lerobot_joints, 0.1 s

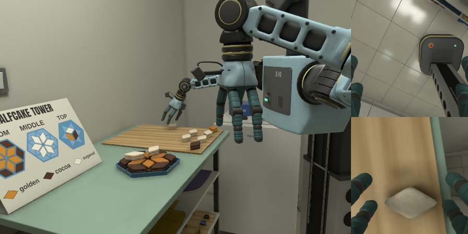R joints 109 102 -116 81 -102 54 -70, 403 -700 68, 39 -28 -88, -59 -81 0, 81, tips 19 -49 131, 19 48 131, -19 49 132, -19 -48 131. L joints 119 81 -90 119 -71 113 -48, 360 336 271, 0 0 -100, 0 -100 0, 112, tips 19 66 131, 19 -66 131, -19 -66 131, -19 66 131. Torso joints 728. Base. Camera 545 885 419, -11 -97 -21, -99 12 -4
{"right_j1.pos": 108.5, "right_j2.pos": 102.2, "right_j3.pos": -116.1, "right_j4.pos": 81.4, "right_j5.pos": -102.1, "right_j6.pos": 54.1, "right_j7.pos": -69.8, "right_grip.pos": 73, "right_thumb_x.pos": 18.6, "right_thumb_y.pos": -49.3, "right_thumb_z.pos": 131.1, "right_index_x.pos": 18.6, "right_index_y.pos": 48.3, "right_index_z.pos": 131.3, "right_middle_x.pos": -18.6, "right_middle_y.pos": 48.8, "right_middle_z.pos": 131.7, "right_ring_x.pos": -18.6, "right_ring_y.pos": -48.4, "right_ring_z.pos": 131.4, "left_j1.pos": 119.5, "left_j2.pos": 80.5, "left_j3.pos": -90.3, "left_j4.pos": 118.6, "left_j5.pos": -71.0, "left_j6.pos": 112.5, "left_j7.pos": -48.1, "left_grip.pos": 100, "left_thumb_x.pos": 18.6, "left_thumb_y.pos": 66.1, "left_thumb_z.pos": 131.0, "left_index_x.pos": 18.6, "left_index_y.pos": -66.1, "left_index_z.pos": 131.0, "left_middle_x.pos": -18.6, "left_middle_y.pos": -66.1, "left_middle_z.pos": 131.0, "left_ring_x.pos": -18.6, "left_ring_y.pos": 66.1, "left_ring_z.pos": 131.0, "t1.pos": 727.5, "forward.pos": 0.0, "left.pos": 0.0, "turn_left.pos": 0.0}

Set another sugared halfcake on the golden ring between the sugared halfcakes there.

{"right_j1.pos": 108.2, "right_j2.pos": 101.9, "right_j3.pos": -116.2, "right_j4.pos": 80.7, "right_j5.pos": -102.0, "right_j6.pos": 53.7, "right_j7.pos": -69.9, "right_grip.pos": 73, "right_thumb_x.pos": 18.6, "right_thumb_y.pos": -49.5, "right_thumb_z.pos": 131.1, "right_index_x.pos": 18.6, "right_index_y.pos": 48.2, "right_index_z.pos": 131.3, "right_middle_x.pos": -18.6, "right_middle_y.pos": 49.2, "right_middle_z.pos": 131.6, "right_ring_x.pos": -18.6, "right_ring_y.pos": -48.7, "right_ring_z.pos": 131.4, "left_j1.pos": 119.6, "left_j2.pos": 80.4, "left_j3.pos": -90.3, "left_j4.pos": 118.4, "left_j5.pos": -70.9, "left_j6.pos": 112.7, "left_j7.pos": -48.1, "left_grip.pos": 100, "left_thumb_x.pos": 18.6, "left_thumb_y.pos": 66.1, "left_thumb_z.pos": 131.0, "left_index_x.pos": 18.6, "left_index_y.pos": -66.1, "left_index_z.pos": 131.0, "left_middle_x.pos": -18.6, "left_middle_y.pos": -66.1, "left_middle_z.pos": 131.0, "left_ring_x.pos": -18.6, "left_ring_y.pos": 66.2, "left_ring_z.pos": 131.0, "t1.pos": 726.2, "forward.pos": 0.0, "left.pos": 0.1, "turn_left.pos": 0.0}
